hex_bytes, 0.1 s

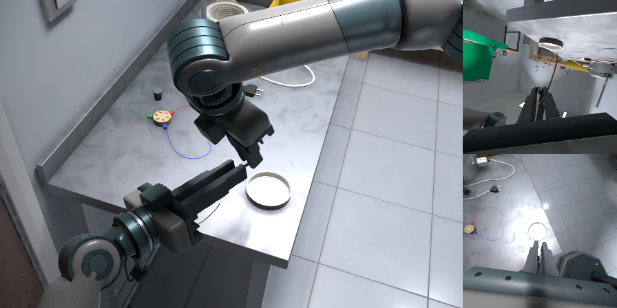R 63 550 539, 31 91 28, 67 0 -74, 10. L 35 562 514, 74 0 67, -63 33 70, 17. Camera 717, 4 71 70, 100 -6 0

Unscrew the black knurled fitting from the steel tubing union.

800800800800800800FFF8008008007FD801AAFDDB
